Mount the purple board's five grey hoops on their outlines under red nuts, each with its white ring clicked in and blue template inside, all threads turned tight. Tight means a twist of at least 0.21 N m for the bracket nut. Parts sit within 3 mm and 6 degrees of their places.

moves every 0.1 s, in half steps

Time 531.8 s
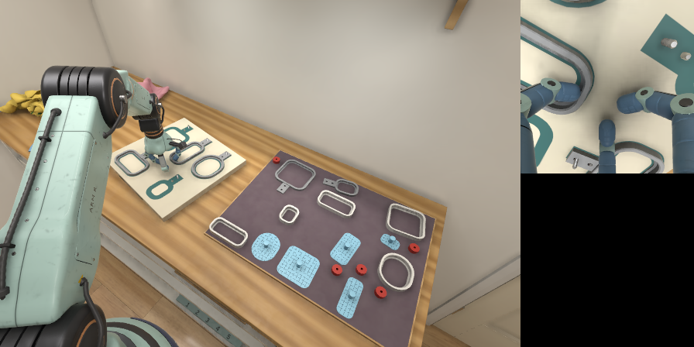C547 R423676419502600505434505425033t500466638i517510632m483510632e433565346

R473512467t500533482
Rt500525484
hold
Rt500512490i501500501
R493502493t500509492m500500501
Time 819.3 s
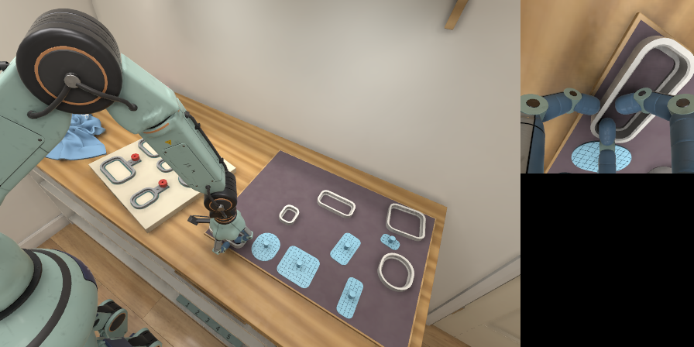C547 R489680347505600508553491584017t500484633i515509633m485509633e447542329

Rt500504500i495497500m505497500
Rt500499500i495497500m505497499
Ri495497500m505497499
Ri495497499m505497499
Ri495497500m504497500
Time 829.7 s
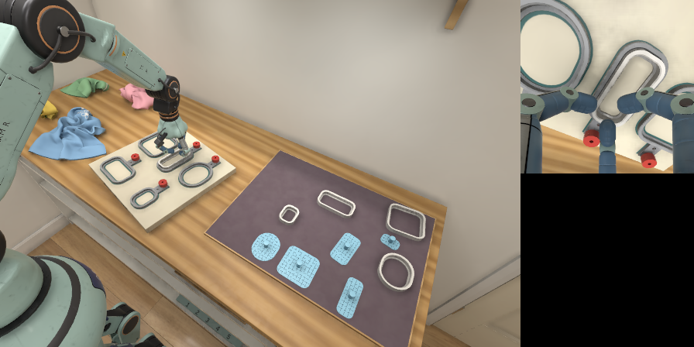C547 R438664424500600501426500567024t500480633i517510632m483510632e415544364

B500476500
B499474500
B499472500
B500470500
B500468500
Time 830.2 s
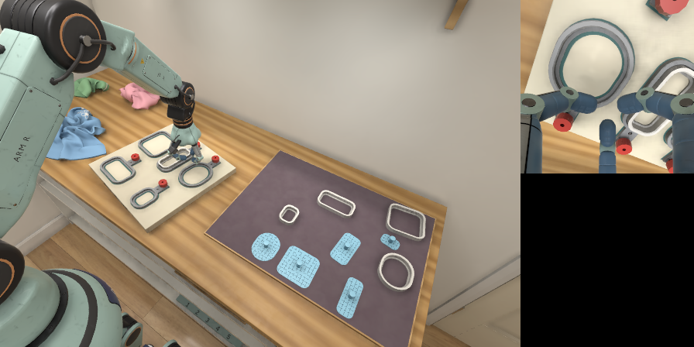C547 R451664416500600501426500567024t500480633i517510632m483510632e427544356

B500466500
B500465500
B500464500
B499463500
B499461501
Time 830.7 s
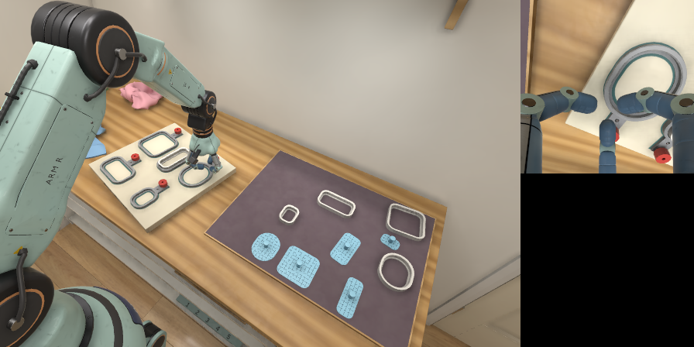C547 R468664405500600501426500567024t500480633i517510632m483510632e444544346

B500461501
B500461500
B500461500
B500461500
B500462500
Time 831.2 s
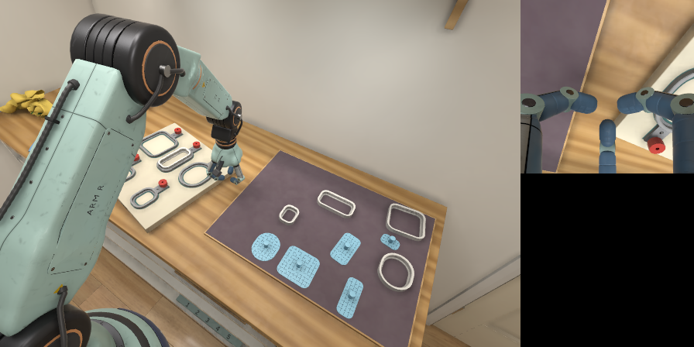C547 R486664394500600501426499567024t500480633i517510632m483510632e462544334

B499462500
B499463500
B500464500
B500466500
B500467500
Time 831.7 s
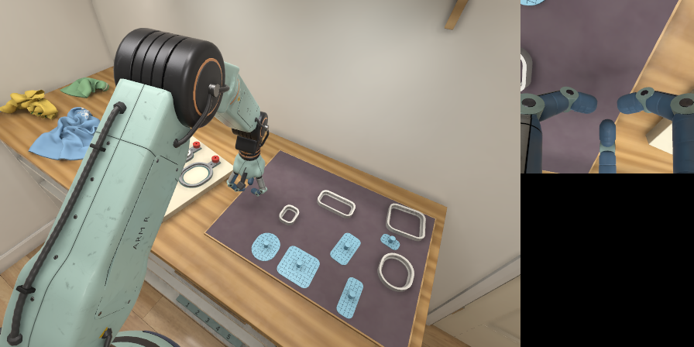C547 R503664383500600501426499567024t500480633i517510632m483510632e479544324

B500469500
B500471500
B499473500
B499474500
B500477500
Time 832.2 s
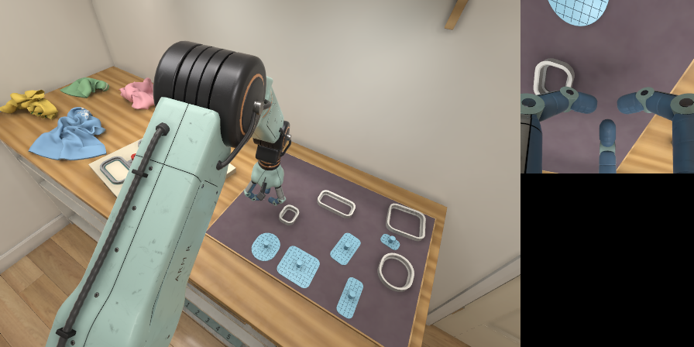C547 R515664375500600501426499567024t500480633i517510632m483510632e492544315

B500480500
B500483500
B500485500
B500488500
B500491500
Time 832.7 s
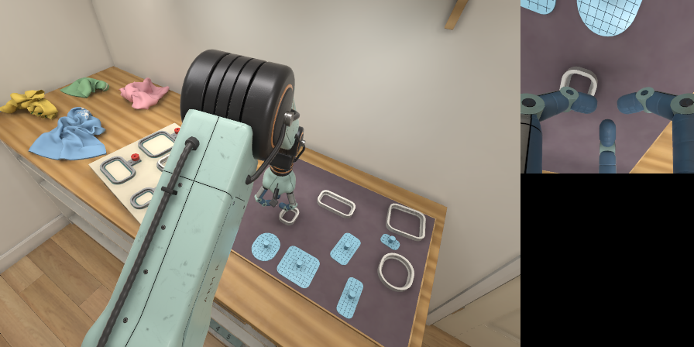C547 R523664370500600501426499567024t500480633i517510632m483510632e500544310

B500494500
hold
hold
R502500499
R513498494
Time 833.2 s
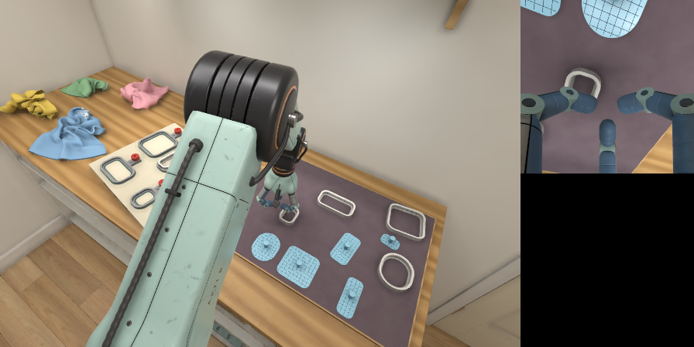C547 R524664370500600501426500567024t500480633i517510632m483510632e501544309

R529494485
R552494470499498503500
R573496458498498504500
R590498451496498505500
R601500446499498506500
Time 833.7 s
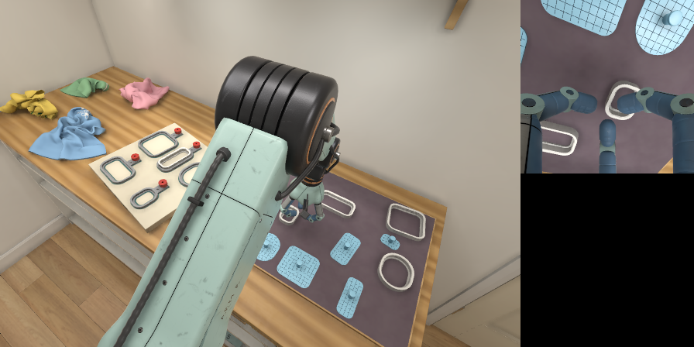C547 R542663359496600499424498565024t500480633i517510632m483510632e510543305

R607500440499498506500
R608500439498498504500
R607502440496498505500
R605502441496498505500
R605500441498498504500
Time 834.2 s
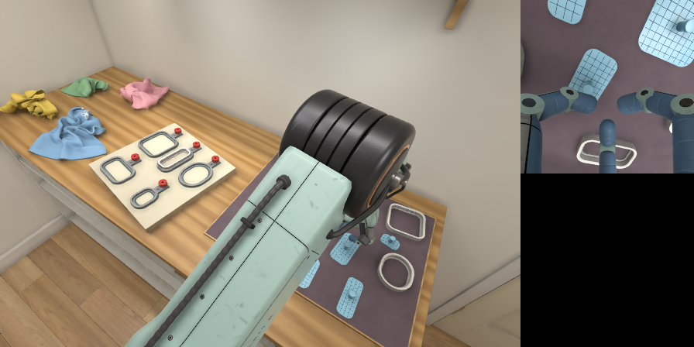C547 R571663342491600497423495564024t500480633i517510632m483510632e527548297

R605500441498496504500
R608502441498496504500
R608502441498498504500
R603506442498498504500
R599510443498498504500
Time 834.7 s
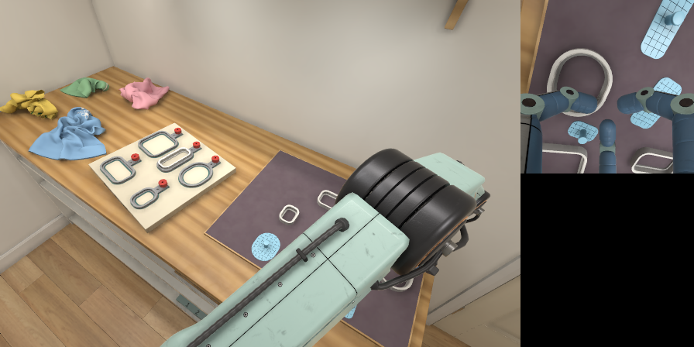C547 R600663326486599495422492562024t500480633i517510632m483510632e543560288

R586522452
R565530463498498501500
R539532479
R518528490
R504516499
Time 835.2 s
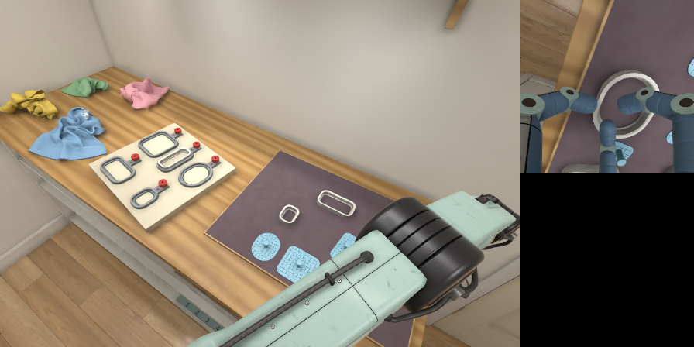C547 R613670318485599494421491561024t500480633i517510632m483510632e552575284

hold
hold
R500500500
R499502498
R492512498500498500500
R486522500500496500500
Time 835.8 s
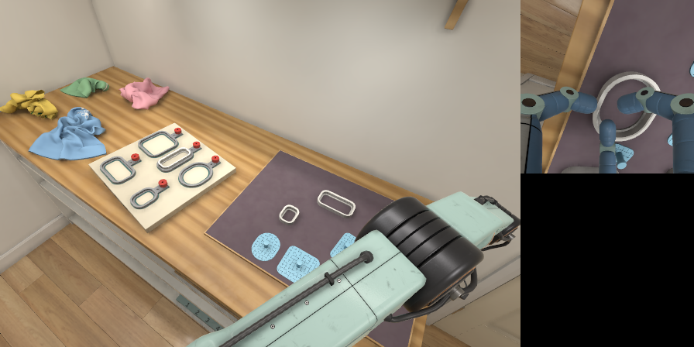C547 R612672318485599494421491561024t500480633i517510632m483510632e552575284

R488530501
R497532499
R500526500
R500516500
R500508500
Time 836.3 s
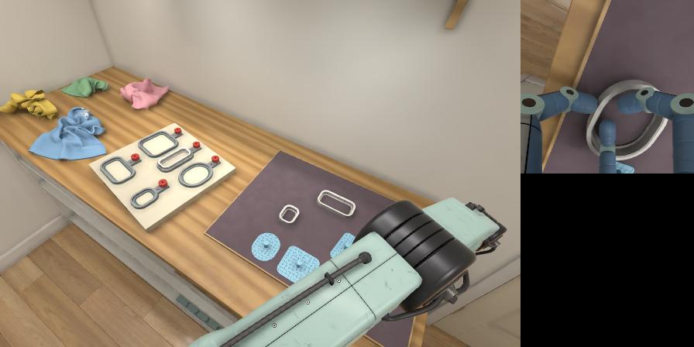C547 R611679318485599494420491560024t500480633i517510632m483510632e553578285

hold
hold
Rt500506500i496498500m504497500
hold
Ri496497500
Rt500504500i496497500m504498500
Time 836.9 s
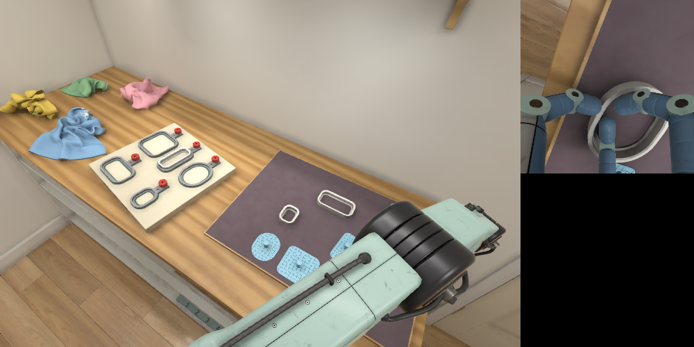C547 R611679318485599494420492560015t500485633i514508632m486508632e553578285

Rt500504500i496497500m504498500
Rt500502500i496498500m504498500
Rt500499499i495497499m504498500
Ri495496499m504497500
R500502500i495496499m504497500
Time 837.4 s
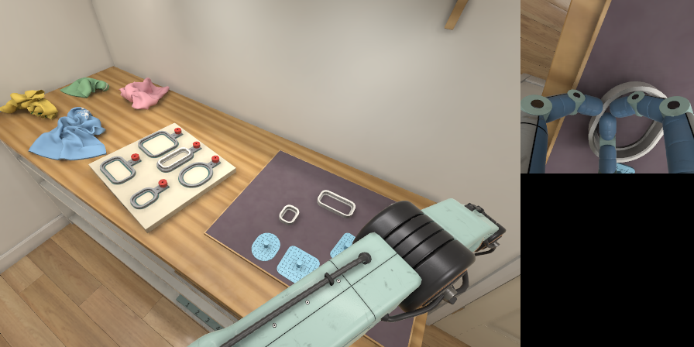C547 R611679318485599494420492560007t500486633i509506633m492505633e553578285

Ri496497500m504497500
Ri499499499m501499499
Rt500508495i491494492m509495492
Rt500514490i483490483m517490483
Rt500518486i479487477m521488477
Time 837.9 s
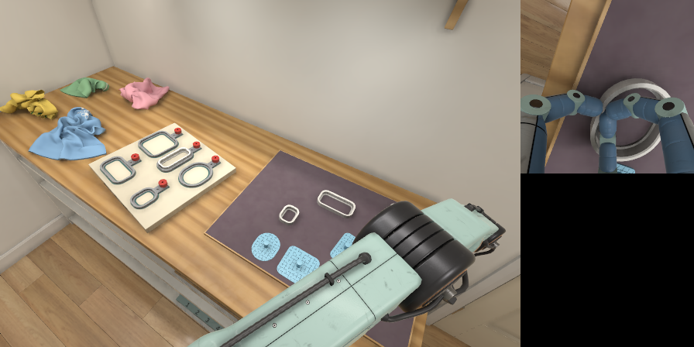C547 R611679318485599494420492560002t500486632i506504632m495504631e553578285

Rt500518487
Rm520487479
hold
Ri479487478
hold
R500498500
R500484500
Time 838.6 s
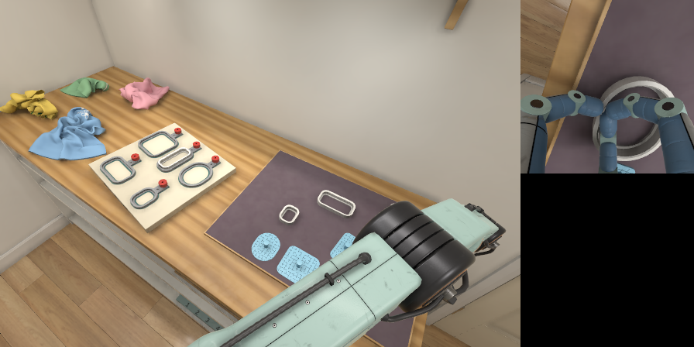C547 R611679318485599494420492560002t500487632i506504632m495504632e553578285

R498464501t500518486m520487478
R495436503
R485416510
R451420528498502501500
R417438544498506501500
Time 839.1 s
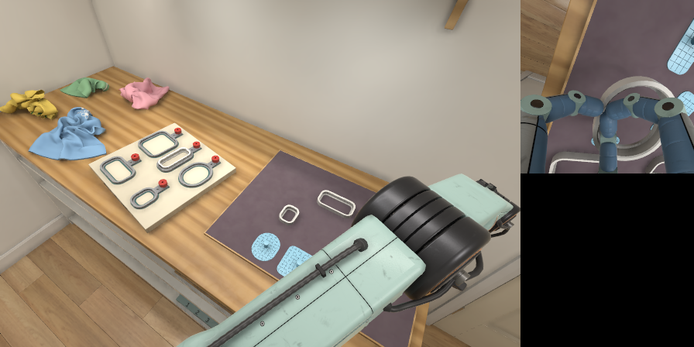C547 R606662321485599494421492560002t500487632i506504632m495504632e547564285

R396464556500506500500
R388486559500506500500
R388496559498508501500
R387498562498508501500
R389500561498506501500
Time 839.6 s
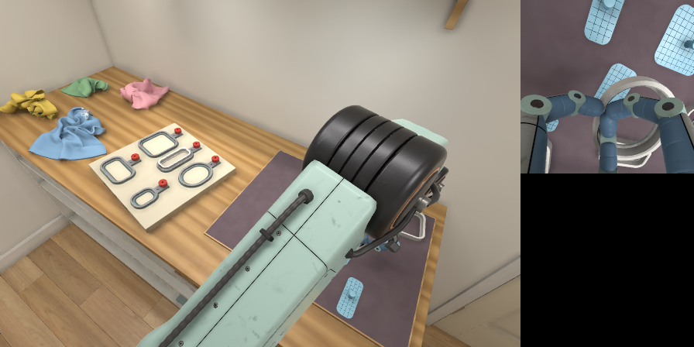C547 R576658338486599494425493566002t500487632i506504632m495504632e531548293

R388500559500506500500
R388498559500506500500
R386498560500506500500
R389500561500508500500
R386500560500508500500
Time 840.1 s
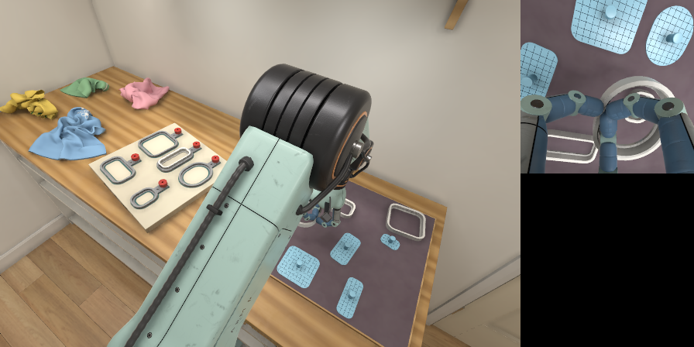C547 R545658354486599494429494570002t500487632i506504632m495504632e515543302

R386500560500506500500
R386500560501506502500
R389500561499508503500
R391500560500508500500
R386500560500506500500
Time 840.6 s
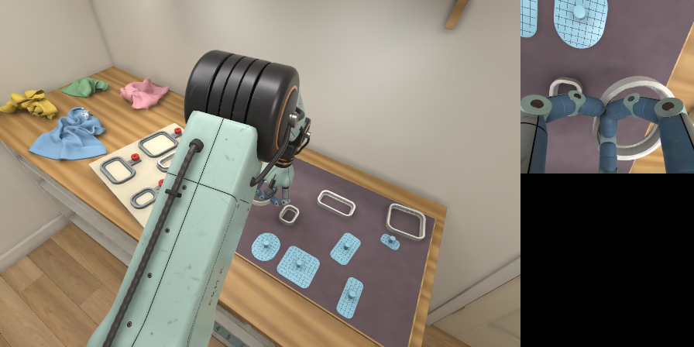C547 R514658371487599495434495575002t500487632i506504632m495504632e500544310

R386500560500506500500
R388500559500506500500
R391500560501506502500
R390502558501508502500
R388504559500508500500
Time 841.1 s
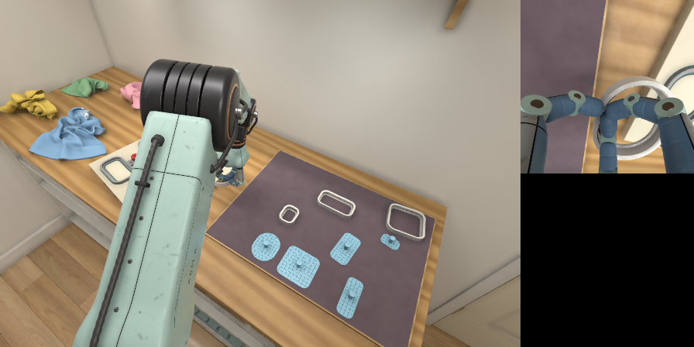C547 R482658388487599495439496579002t500487632i506504632m495504632e484550319

R389510561500506500500
R396522556501506502500
R422542541
R454558524503502501500
R481552511503502501500
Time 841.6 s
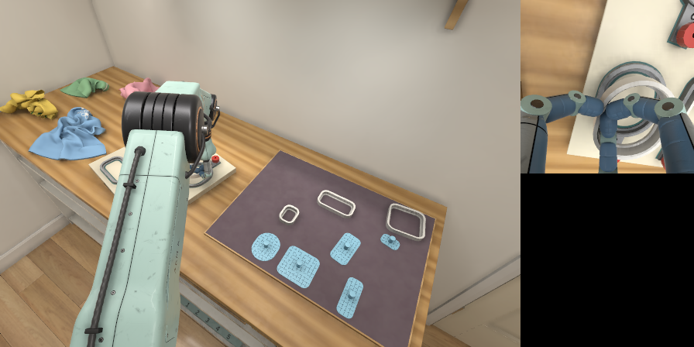C547 R459666401487599495443497582002t500487632i506504632m495504632e472566327

R495536503
R502518499
R502506499
hold
hold
hold
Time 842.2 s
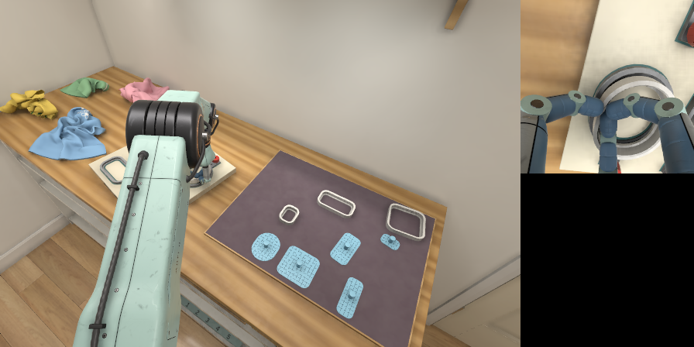C547 R458671401486599496443496582002t500487632i506504632m495504632e471569328

R497500499502504499500
R494500499504506499500
hold
R498500501
R499506503
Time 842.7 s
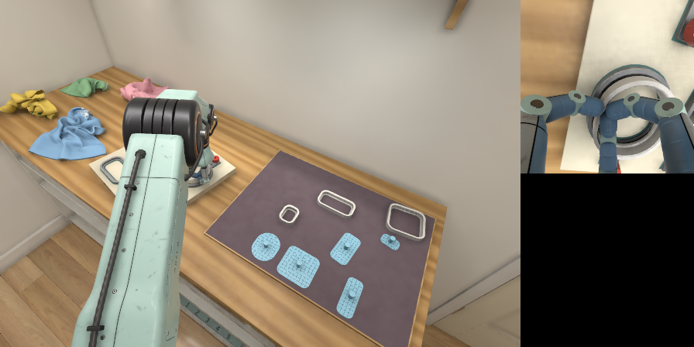C547 R457672401487599498445494583002t500487632i506504632m495504632e471567327

R500514500
R500514500
R500510500
R502506499
hold
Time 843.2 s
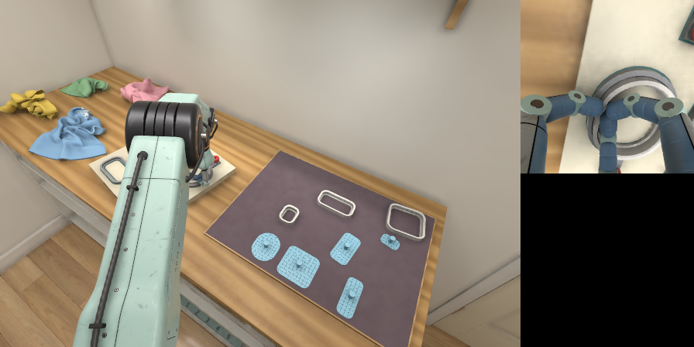C547 R458674401487599498445494583002t500487632i506504632m495504632e471569328

hold
hold
hold
hold
hold
R499502498
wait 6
Rt500510493i488493490m511493490
Rt500499500i499500500m501500500
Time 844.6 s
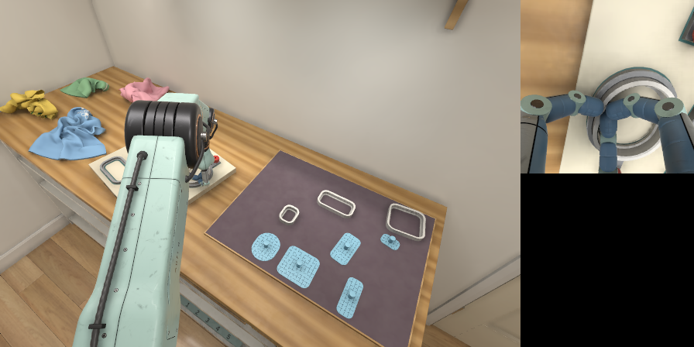C547 R457674401487599498445494583002t500487632i506504632m495504632e471569328

Rt500498500i502501500m498501500
Rt500495500i504502500m496502500
Rt500490500i509506499m489506500
Ri509505500m488506501
Rt500498500m488505501
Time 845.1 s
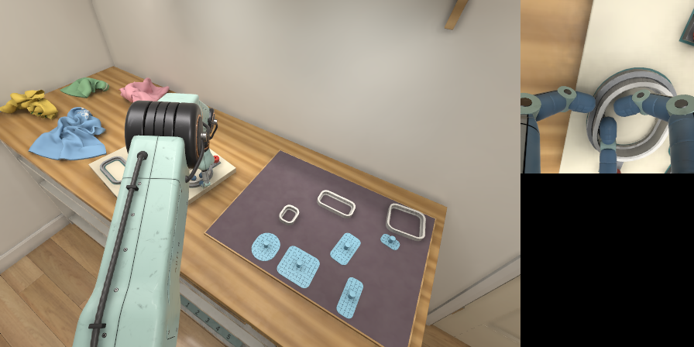C547 R457674401487599498445494583023t500477633i515509632m485510632e471569328

Rm495502501
R500492500m499500500
R501480502m501499500
R501472502t500488501i511506500m491505500
R499466503501498497500t500485507i521512514m480511514
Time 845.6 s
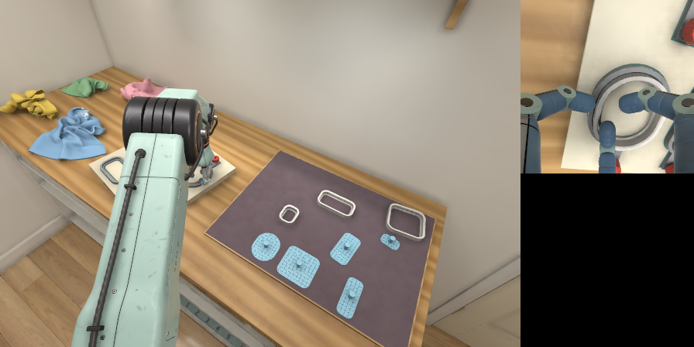C547 R458670401487599498445494583034t500474633i521513633m479512633e471567327

R490470514503488493500t500477513i521512514m479512514
R476482536505472487500i515508511
R471498543505466482500
R476508536504472485500m498501501
R487510523503482491500
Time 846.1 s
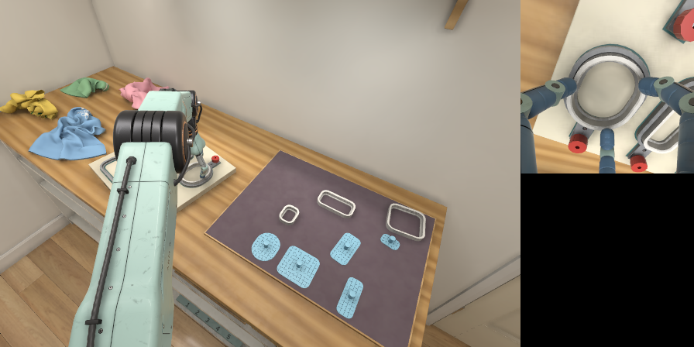C547 R452668410499600500427499568075t500455646i540523647m460523646e465574329

R495504511t500499500
hold
hold
hold
R500508500
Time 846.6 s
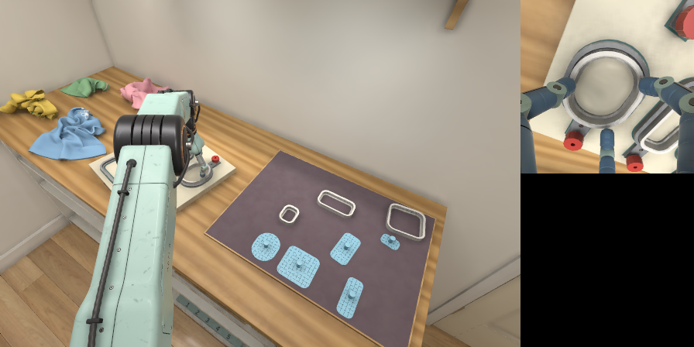C547 R452668411500600501426500567076t500454646i540523647m460523647e464576330

R500514500
R500516500
R500520500
R500526500
R502532499
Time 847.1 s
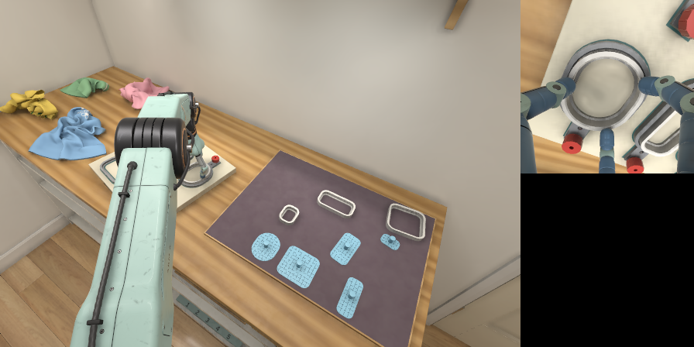C547 R452669411500600501426499567076t500454646i540522646m460523646e463578330

R502532499t500500501i499501501
hold
Ri499502502m500501501
hold
R502528499
R500514500
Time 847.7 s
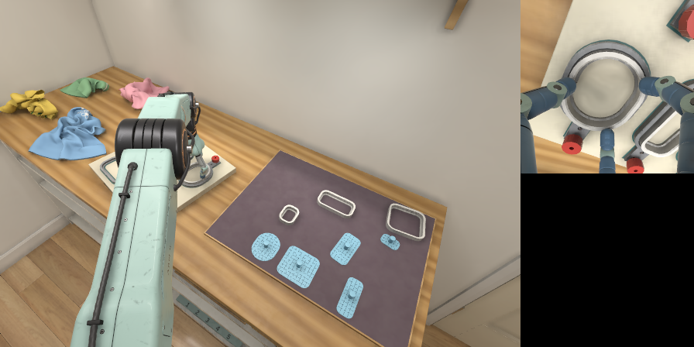C547 R452669411500600501426499567076t500455646i540523646m460523646e463578330

R503496498t500505497i492496494m505497497
R517466493500498500500t500510492i489494489m510494489
R538438484503498501500t500512488i489493487m511493488
R571444466502496503500t500511489i491494491m510494490
R600468452503494505500t500508493i491495496m509495495
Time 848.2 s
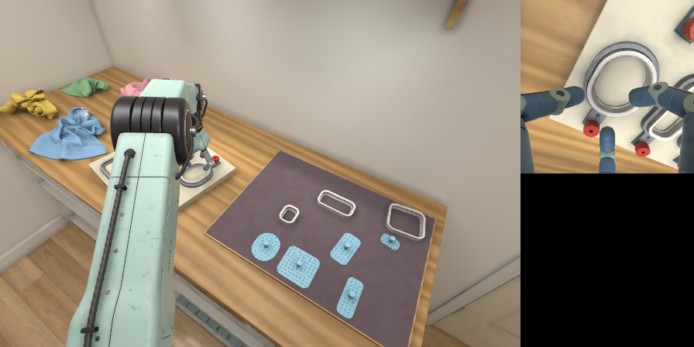C547 R461660406499600502424498565048t500467636i527516634m472516635e469564326

R613486445504494507500t500505497i491495499m509495498
R614494444502494506500t500503499i495497499m506497499
R613500445502494506500t500503500i495497500m505497500
R616500446503494505500t500505500m504498500
R617500445503494505500i500499500m500499500
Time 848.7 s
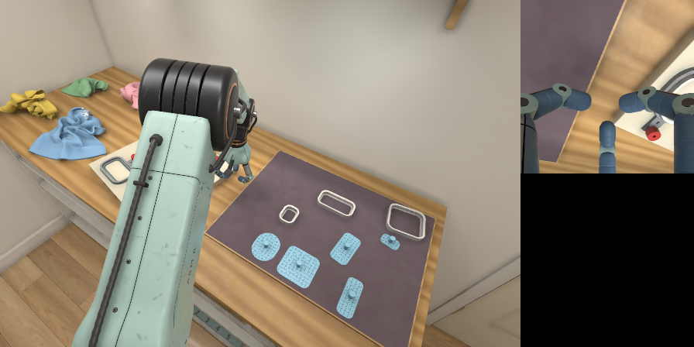C547 R492658391492600506421490561030t500474633i518511633m481511633e487548317

R614500444502494506500t500508496i491495494m509495494
R614500444503494505500t500504500i499500500m501499500
R613502445503494505500t500505497i492495495m508495495
R613510445503494505500t500500502i504502503m497502503
R608522449503494505500t500499501i503502502m497502502
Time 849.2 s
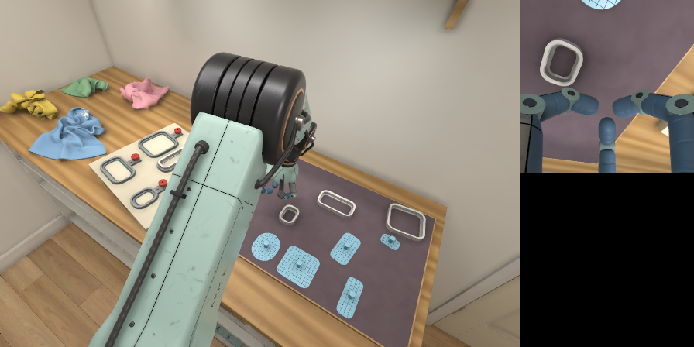C547 R523659376486599509418484555016t500482631i513507630m487507630e505544308

R586538459502496503500
R560550471501496502500
R530546484
R512534492
R503518498
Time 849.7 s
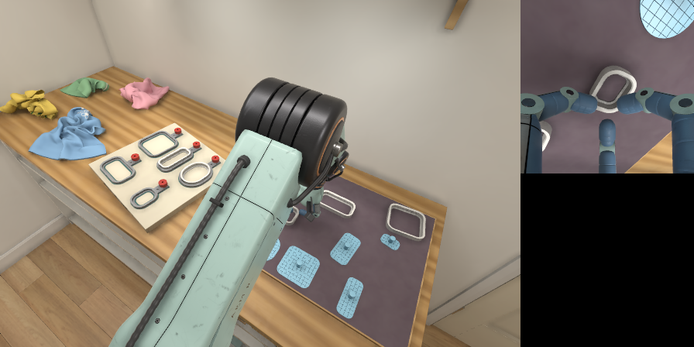C547 R538670369484598510417481552023t500480632i517510633m483510633e515550308

hold
hold
hold
R498514501
R498530501500498500500
R498536501
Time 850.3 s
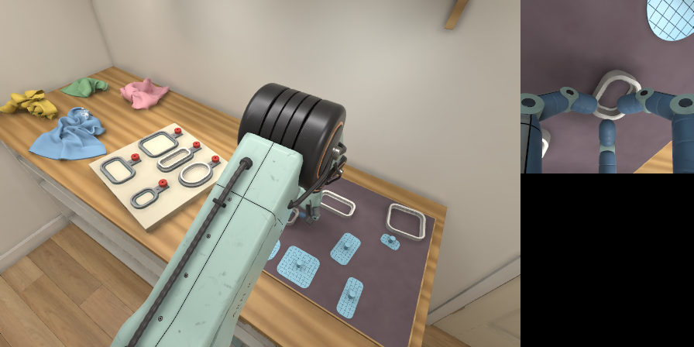C547 R538674369484598510417481552024t500480632i517510633m483510633e516553309

R500532500
R500526500
R500518500
hold
hold
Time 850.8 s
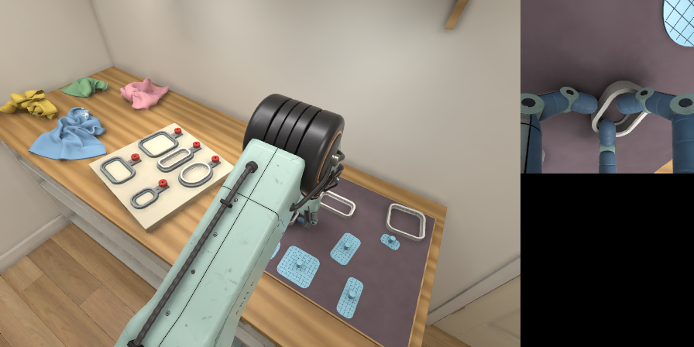C547 R538679369484598510417481552023t500480632i517510633m483510633e517557311

hold
Rt500505500i496497500m504497500
hold
Rt500505500i496497500m504497500
Rt500504500i495497500m505498500
Rt500504500i495498500m505498500
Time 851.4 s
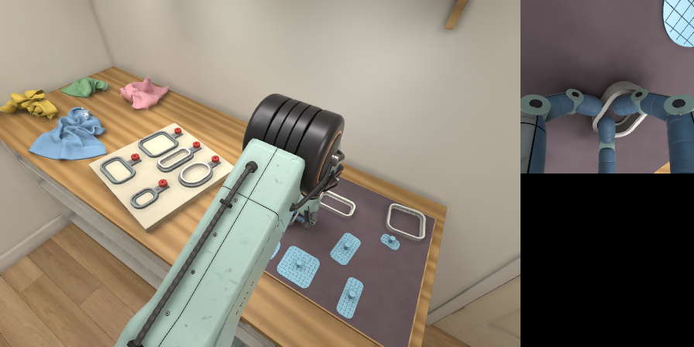C547 R538680369484598510417481552013t500486632i513507633m487507633e517557311

Rt500504500i495498500m505498500
Rt500499500i495497500m505497500
Ri495497500m505497500
Ri495496499m505496499
Rt500504498i496497496m504497496
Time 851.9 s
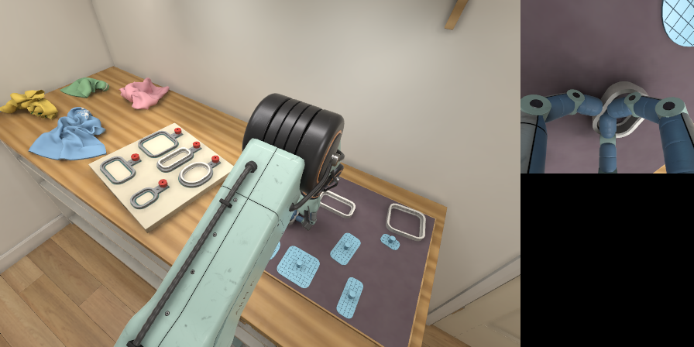C547 R537679369484598510417481552005t500485633i507505634m493505634e517557311

Rt500512493i488492488m512492488
Rt500518488i480489479m519489479
Rt500519485i478487476m522487476
Rm521487478
Rm521486478
